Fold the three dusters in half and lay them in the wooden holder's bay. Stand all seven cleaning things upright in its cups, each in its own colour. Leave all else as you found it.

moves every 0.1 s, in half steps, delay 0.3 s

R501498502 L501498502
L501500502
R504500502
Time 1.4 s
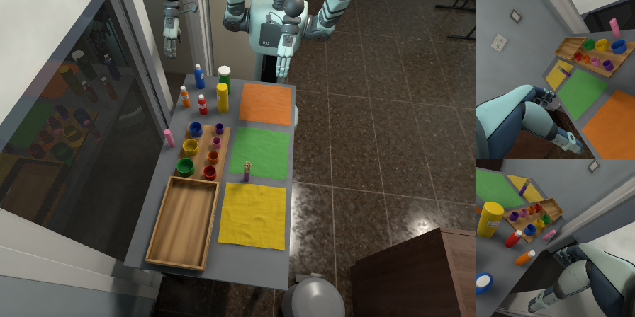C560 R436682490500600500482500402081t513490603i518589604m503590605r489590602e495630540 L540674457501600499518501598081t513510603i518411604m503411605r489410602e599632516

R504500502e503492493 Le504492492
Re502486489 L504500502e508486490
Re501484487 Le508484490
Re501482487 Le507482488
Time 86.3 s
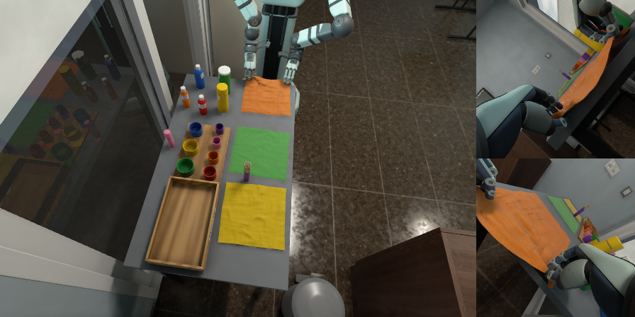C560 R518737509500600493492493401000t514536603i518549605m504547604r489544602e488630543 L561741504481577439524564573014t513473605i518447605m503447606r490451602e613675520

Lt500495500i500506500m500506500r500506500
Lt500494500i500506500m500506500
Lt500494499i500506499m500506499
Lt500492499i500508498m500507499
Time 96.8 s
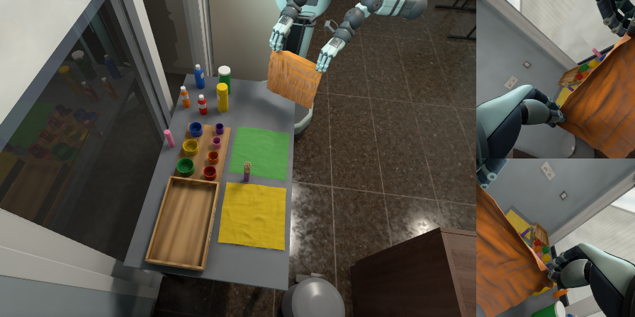C560 R544675478481594471447465423000t513537603i517549606m503547604r489542602e539595545 L581675450477594474561534571000t512466606i516456606m502457608r490462603e673645497

B536562483
B536562484
B536563483
B536563483
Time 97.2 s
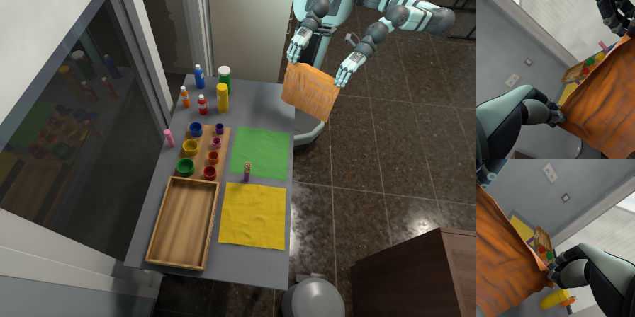C560 R560675459479594472443465425000t513537603i517550606m503547604r489542602e558595526 L595675430476594475564534568000t512466606i516456606m502457608r490462603e690645472

B535561483
B534560484
B533557485
L496496505499500498500 B532555485
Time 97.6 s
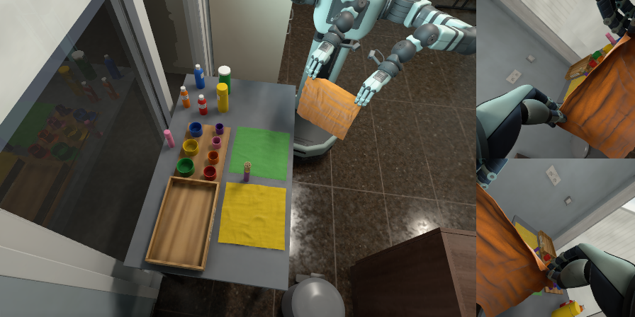C560 R575675439478594473440465428000t513537603i517550606m503547604r489542602e577595506 L609675407475594476568534565000t512466606i516456606m502457608r490462603e706645445

B529551486
L496498505 B527548487
B523542489
B521537490
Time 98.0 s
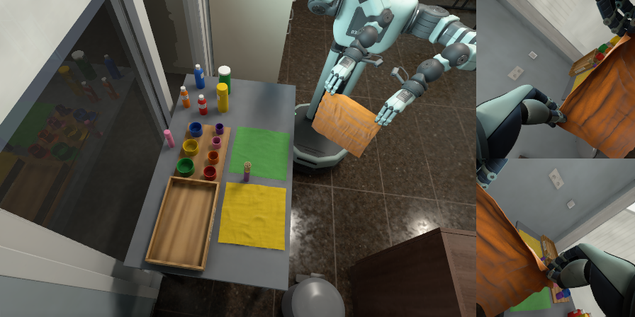C560 R588675419477594474436465431000t513537603i517550606m503547604r489542602e592595487 L621675387474594477571534562000t512466606i516456606m502457608r490462603e718645420

B518532492
B515526493
B511520495
B508514496
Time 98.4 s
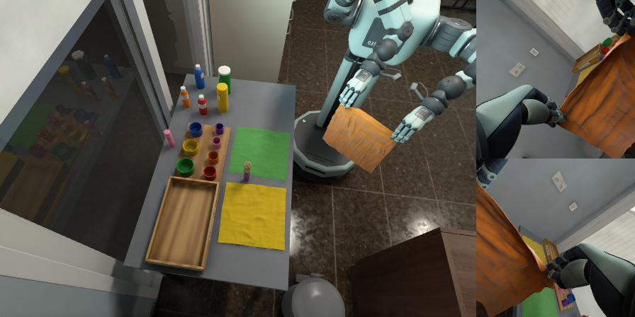C560 R597675406476594475434465433000t513537603i517550606m503547604r489542602e603595474 L629675372474594478573534560000t512466606i516456606m502457608r490462603e726645403

B504508498
hold
hold
hold
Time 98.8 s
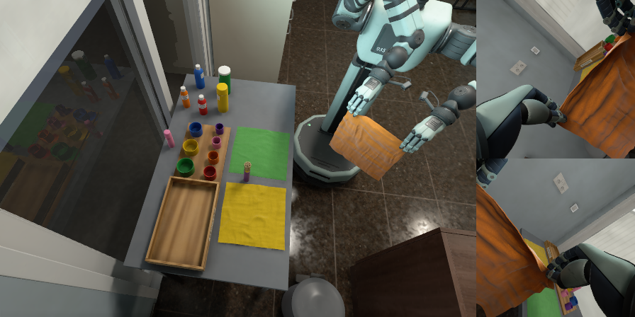C560 R601675399475594476433465434000t513537603i517550606m503546604r489542602e607595469 L632675365473594479574534558000t512466606i516456606m502457608r490462603e729645396

hold
hold
hold
hold
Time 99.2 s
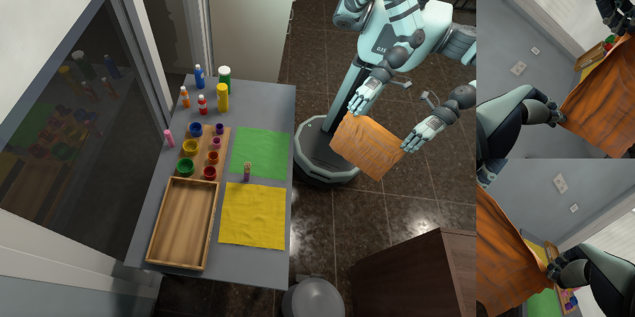C560 R601675400476594475433465434000t513537603i517550606m503546604r489542602e607595469 L631675365473594478574534558000t512466606i516456606m502457608r490462603e730645397

hold
hold
hold
hold
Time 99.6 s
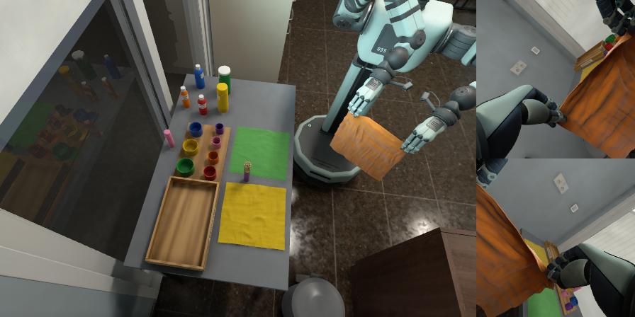C560 R601675399475594476433465434000t513537603i517550606m503546604r489542602e607595469 L632675365473594479574534559000t512466606i516456606m502457608r490462603e730645397

hold
hold
hold
hold
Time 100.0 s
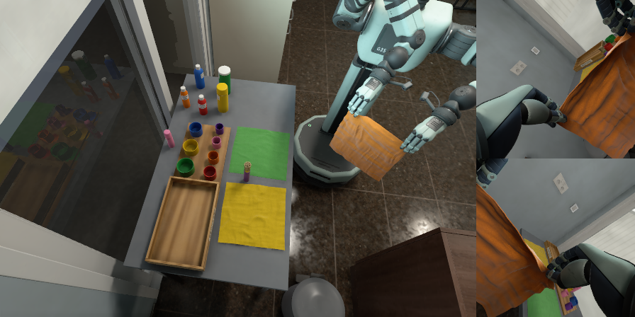C560 R601675399475594476433465434000t513537603i517550606m503546604r489542602e607595469 L632675365473594479574534558000t512466606i516456606m502457608r490462603e730645397

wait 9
B501500499
B505502497
B512505492
B519509487
B525512483
B531514479
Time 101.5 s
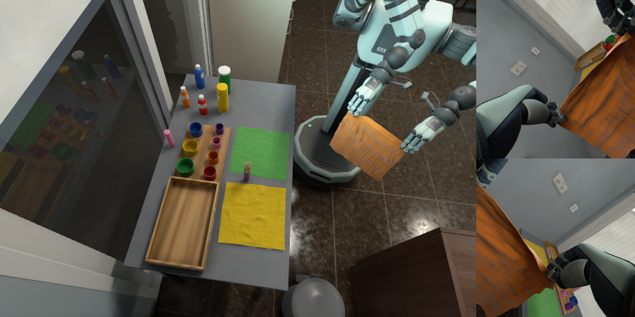C560 R600675398475594475433465435000t513537603i517550606m503546604r489542602e606595467 L630675364473594478574535558000t512466606i516456606m502457608r490462603e729645394

B536516476
B541518472
B545520469
B549521466
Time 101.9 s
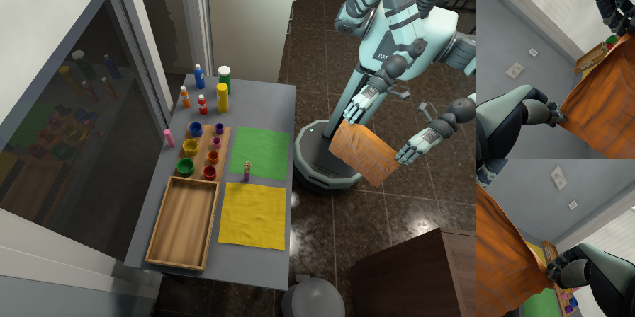C560 R593675387474594477429465439000t513537603i517550606m503546604r489542602e604595456 L621675351472594481578534553000t512466606i516456606m502457608r490462603e721645376

B553523464
B555524463
B557525461
B558525460
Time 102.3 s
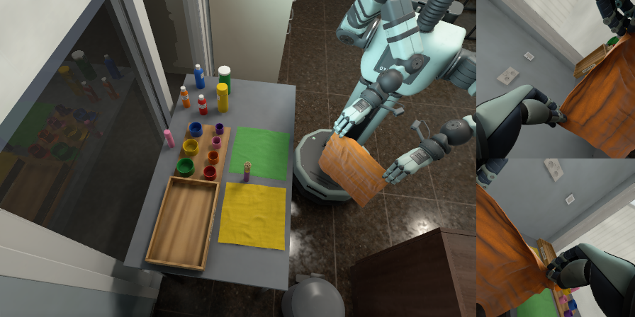C560 R581675373472594480423465446000t513537603i517550606m503546604r489542602e598595440 L605675334470594483582534545000t512466606i516456606m502457608r490462603e707645348

B558525460
B557524461
B556523462
B555523463
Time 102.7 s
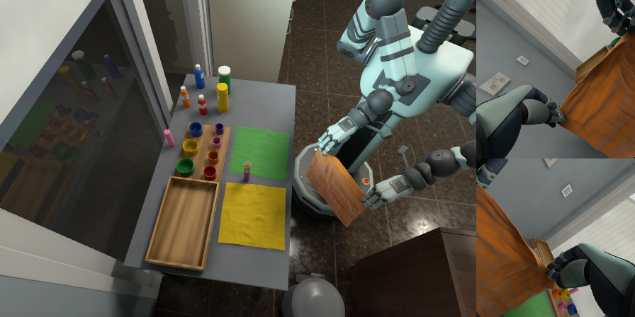C560 R564675356470594484417465456000t513537603i517550606m503546604r489542602e590595422 L584675315468594487587534535000t512466606i516456606m502457608r490462603e687645317

B551522466
B547521468
B543519470
B538517474
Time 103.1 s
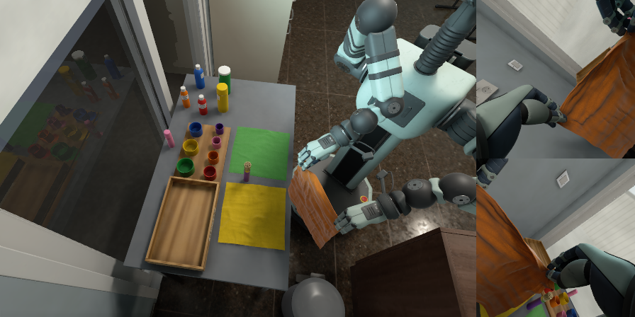C560 R546675343468594487413466465000t513537603i517550606m503546604r489542602e579595405 L561676299467594491591534525000t512466606i516456606m502458607r490462603e664645291

L502496506 B533515477
B527512481
B522510485
B515507490
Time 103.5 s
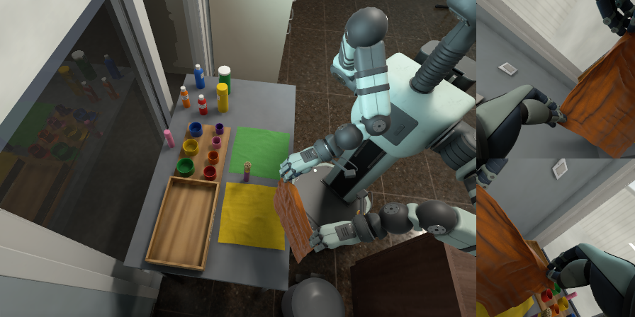C560 R533675335467594490410465472000t513537603i517550606m503546604r489542602e571595394 L544675290467594493592534518000t512466606i516456606m502458607r490462603e646645273

B508504494
B505502495
B510504487
B519507475
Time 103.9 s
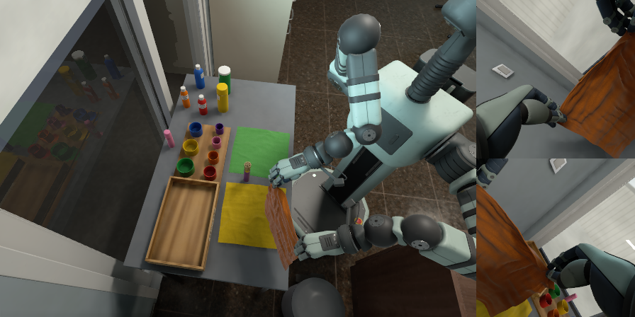C560 R527675331467594491409466476000t513537603i517550606m503546604r489542602e567595390 L537676286466594495593534515000t512466606i516456606m502458607r490462603e638645266

B524508469
B519506477
hold
B501501499
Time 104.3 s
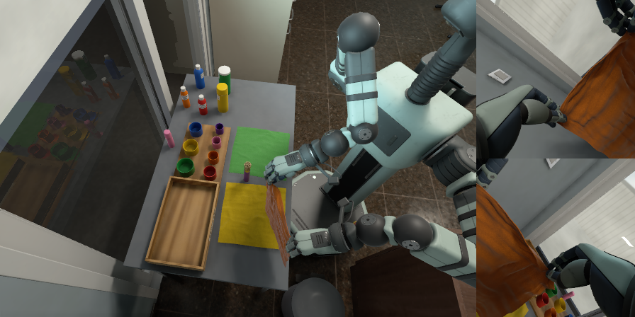C560 R520675333466594493408465481000t513537603i517550606m503546604r489542602e563595388 L527675288466594496593535509000t512466606i516456606m502458607r490462603e626645260

B499500499
B501501497
B503501495
B505502494
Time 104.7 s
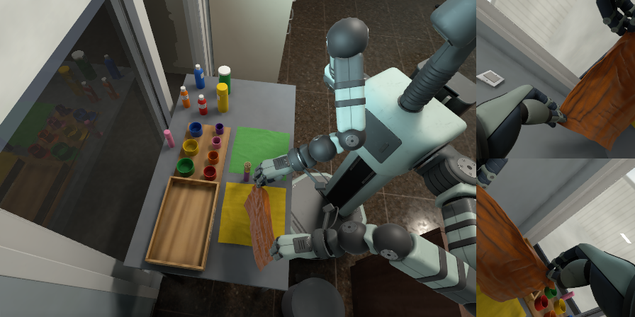C560 R518675334466594493408465483000t513537603i517550606m503546604r489542602e562594388 L524675288466594497594535507000t512466606i516456606m502458607r490462603e623644259

B506502493
B506502493
B506502492
B507503491
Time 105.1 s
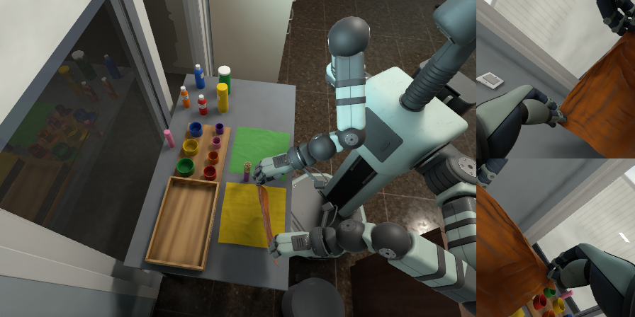C560 R515676333466594494407466484000t513537603i517550606m503546604r489542602e560595387 L520676287466594498594534506000t512466606i516456606m502458607r490462603e619645257

B508503489
R497502499 B509503489
B509503488
B509503488
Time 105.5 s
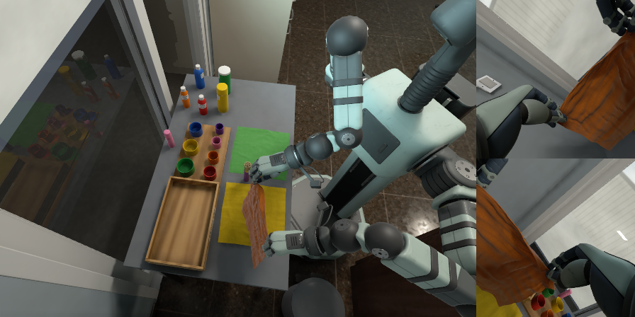C560 R512675334466594495407465487000t513538603i517550606m503546604r489542602e558595387 L516675288466594499594534503000t512466606i516456606m502458607r490462603e614645255

B509503487
B510504487
B510504487
B510504487
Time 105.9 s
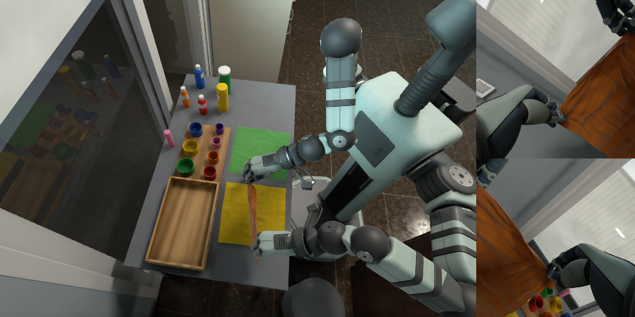C560 R508675335466594496407465490000t513538603i517550606m503546604r489542602e556595386 L510675289466594500594534499000t512466606i516456606m502458607r490462603e606645253

B510504487
B511504486
B510503486
B510503487
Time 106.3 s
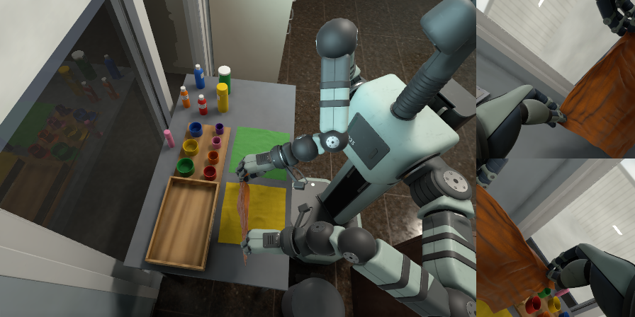C560 R503675336465594498406465494000t513538603i517550606m503546604r489542602e553595385 L503675290466594501594534496000t512466606i516456606m502458607r490462603e598645250

B509503488
B509504488
B509503488
B509503489
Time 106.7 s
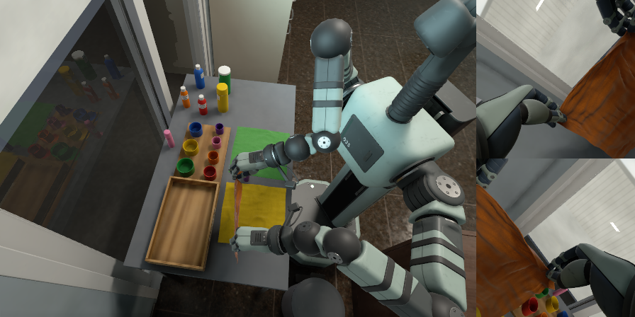C560 R498675338465594499406465498000t513538603i517550606m503546604r489542602e550595385 L497675292466594503594534492000t512466606i516456606m502458607r490462603e590645248

B508503490
B507503490
B507502491
B506502492
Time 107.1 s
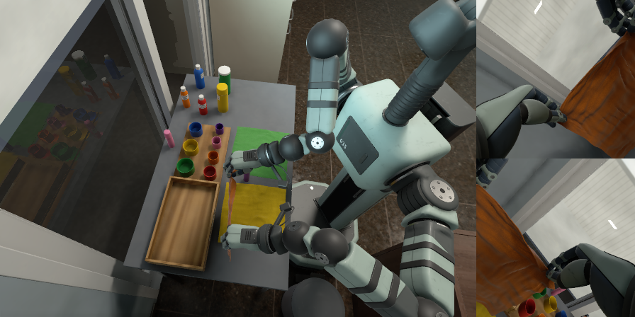C560 R494675339465594500406465501000t513538603i517550606m503546604r489542602e548595384 L491675293466594504593534489000t512466606i516456606m502458607r490462603e583645246

B505502494
B504502495
B503501496
B502501496
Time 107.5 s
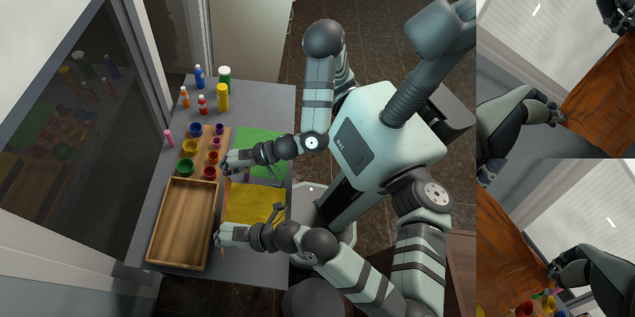C560 R491675341465594501406465503000t513538603i517550606m503546604r489542602e546595384 L487675295466594505593534487000t512466606i516456606m502458607r490462603e578645246

B502501498
hold
hold
hold
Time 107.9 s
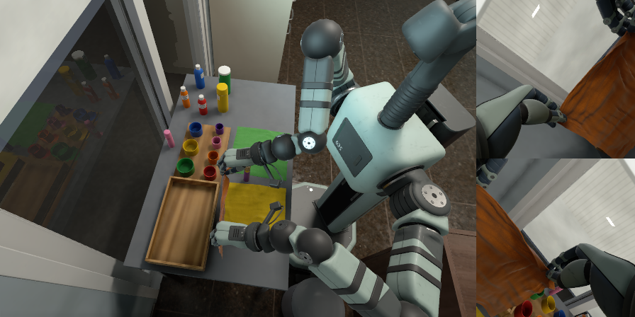C560 R490675341465594501406465504000t513538603i517550606m503546604r489542602e545595384 L486675295466594505593534486000t512466606i516456606m502458607r490462603e576645245

hold
hold
hold
hold
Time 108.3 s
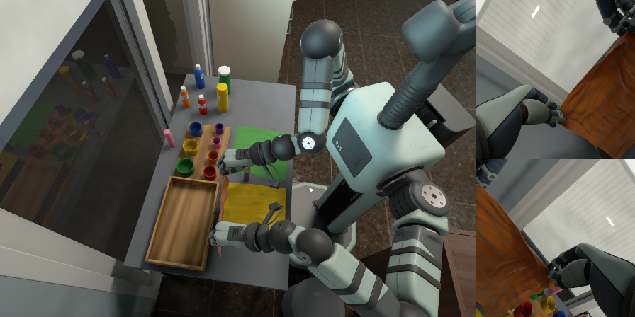C560 R490675341465594501406465504000t513538603i517550606m503546604r489542602e545595384 L486675295466594505593534486000t512466606i516456606m502458607r490462603e576645245

hold
hold
hold
hold
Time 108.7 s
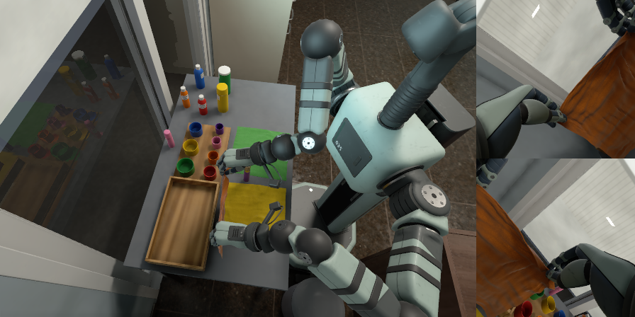C560 R490675341465594501406465504000t513538603i517550606m503546604r489542602e545595384 L485675295466594505593534486000t512466606i516456606m502458607r490462603e576645245

hold
hold
hold
hold
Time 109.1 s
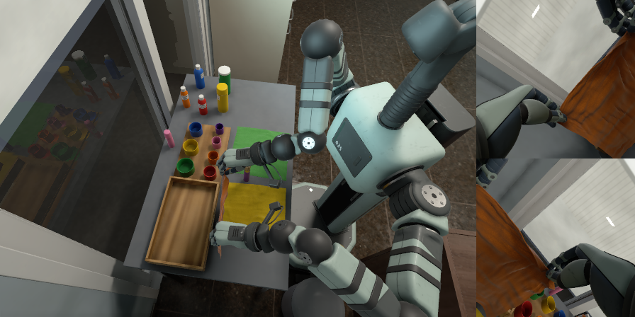C560 R490675341465594501406465504000t513538603i517550606m503546604r489542602e545595384 L486675295466594505593534486000t512466606i516456606m502458607r490462603e576645245

hold
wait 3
R496498505 L496498505
R489496505 L489496505
R480496506500502500500 L478496507500502500500
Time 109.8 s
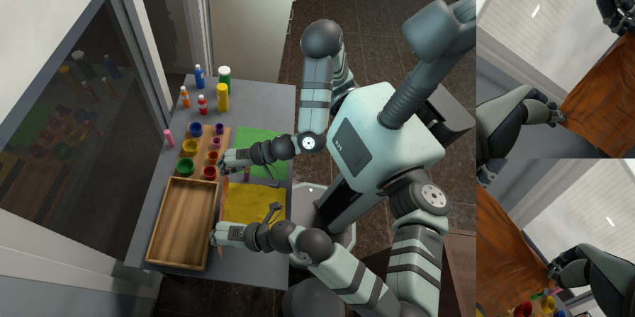C560 R490675341465594501406465504000t513538603i517550606m503546604r489542602e545595384 L486675295466594505593534486000t512466606i516456606m502458607r490462603e576645245

R472496509500504500500 L471494507
R466494511500504500500 L467494508500504500500
R465492512500504500500 L463492510
R466496511 L463494510498502501500
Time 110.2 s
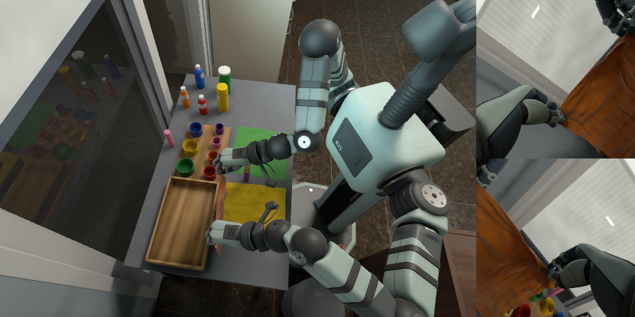C560 R486675342466594502406465505000t513538603i517550606m503546604r489542602e543595385 L481675296466594506593534485000t512466606i516456606m502458607r490462603e572644247

R468502510500502500500 L465496509498502501500
R472512509500502500500 L470504509
R476520507 L471514507
R476526507 L473524506
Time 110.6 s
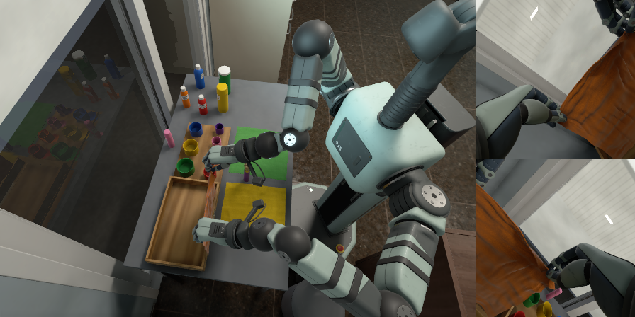C560 R478674343466594503406466507000t513538603i517550606m503546604r489542602e540597386 L473674297467594506592534483000t512466606i516456606m502458607r490462603e567643251

R476528507 L476528507
R478528507 L477530506e483524511
R480530506 L479530505
R477524506 L479526505
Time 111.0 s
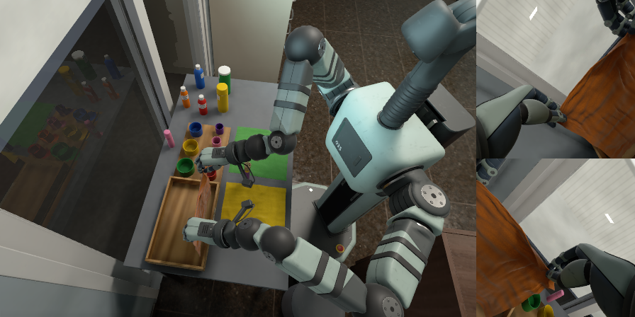C560 R472680344466594503406466508000t513538603i517550606m503546604r489542602e536600385 L467679298467594506592534483000t512466606i516456606m502458607r490462603e563645254

R474520508 L476522507501500502500
R470514509499500503500 L471518507
R467512508 L467512508499500503500
R468512510499500503500 L467510508501500504500
